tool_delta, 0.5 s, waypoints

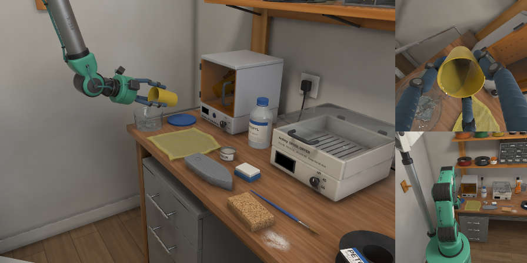R -144 416 1256, 71 36 60, 28 -93 23, 69. Camera 526, 0 41 91, 100 -1 0

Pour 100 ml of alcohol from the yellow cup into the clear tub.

R499505503524500500497
